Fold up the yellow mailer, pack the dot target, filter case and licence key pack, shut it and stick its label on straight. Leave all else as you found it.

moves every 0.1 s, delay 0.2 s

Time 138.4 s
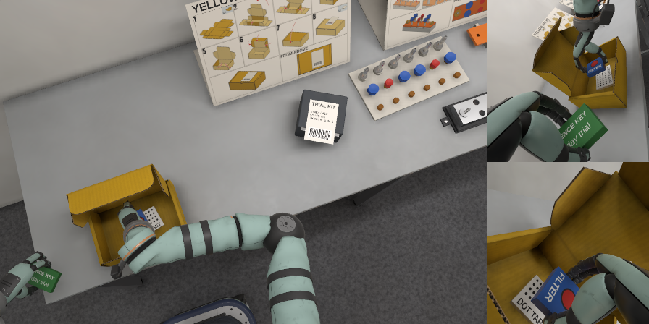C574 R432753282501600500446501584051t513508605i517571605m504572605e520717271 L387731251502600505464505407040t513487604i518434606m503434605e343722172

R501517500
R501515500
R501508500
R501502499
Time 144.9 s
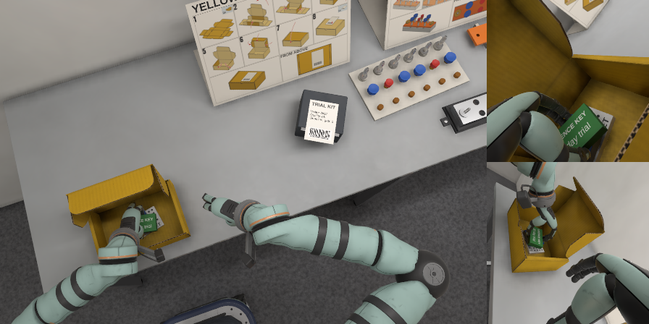C574 R487732285495600503415495552074t513496605i518582605m504582605e579692251 L433759283499600500515500401040t513487605i518435605m503434605e379731215

Lt502487498
Rt500505500i500494500m500495500 Lt501493499i500504499m500503499
Rt500511500i500488500m500489500 Lt499500500i499500500m500501500
Rt500511500i500488500m500488500 Lt500501500i500499500m500499500
Rt500510500i500488500m500488500 Lt500501500i500498500m500498500
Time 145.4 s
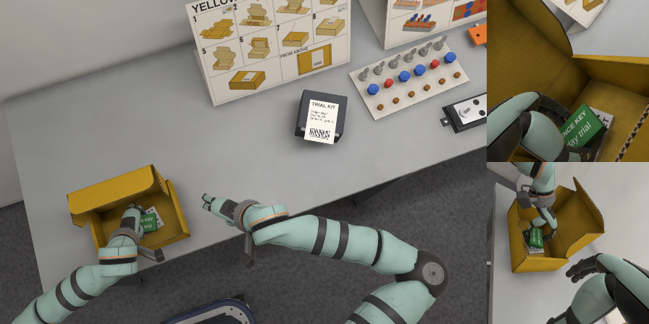C574 R487732285495600503415495552064t513500605i517577605m504578605e579692251 L433759283499600500515500401041t514488605i518434605m503434605e379731215

Rt500511500i500489500m500488500 Lt500501500i500498500m500497500
Rt500511500i500495500m500495500 Lt500502500i500497500m500497500
Ri500495500m500495500 Lt500509500i500492500m500491500
Rt500503500m500497500 Lt500513500i500487500m500485499
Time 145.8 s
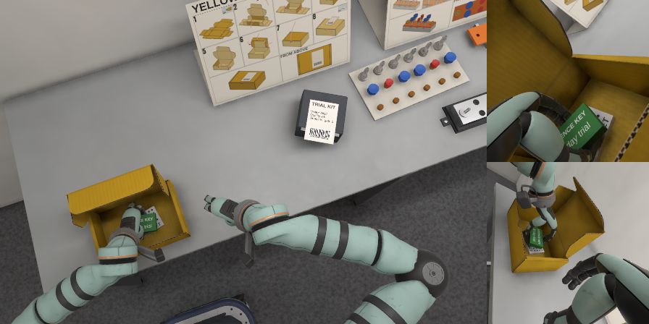C574 R487732285495600503415495552038t513513605i517563605m504564605e579692251 L433759283499600500515500401046t513489605i518432605m503431605e379731215

Ri500498500m500499500 Lt499516500i500484500m500479499
Rt500509498i500493499m500496499 Lt499515498
Rt500504499i500497499m500498499 Li500492499m500492500
Rt499500500i500501500m500499500 Lm500499500
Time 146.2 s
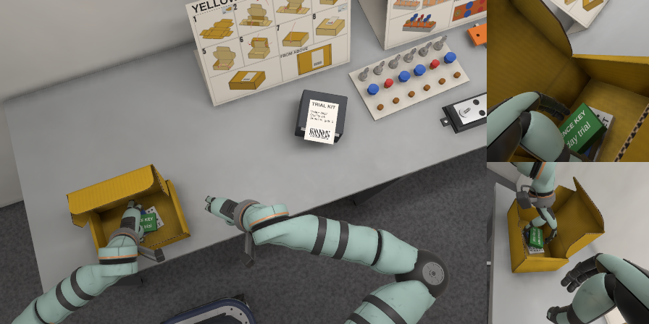C574 R487732285495600503415495552031t513518605i517560605m504562605e579692251 L433759283499600500515500401081t513506605i518414605m503411605e379731215

Rt500496501
hold
hold
hold
hold
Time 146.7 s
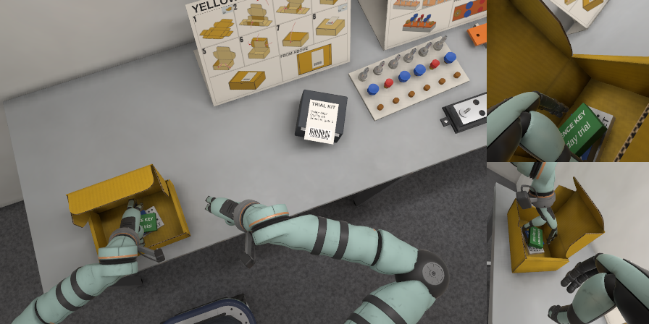C574 R487732285495600503415495552030t513518605i517561605m504561605e579692251 L433759283500600500515500401081t512511603i518412605m503410605e379731215

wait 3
L499494498
L498488497
L498479495
L496469491
L492467485500500499500
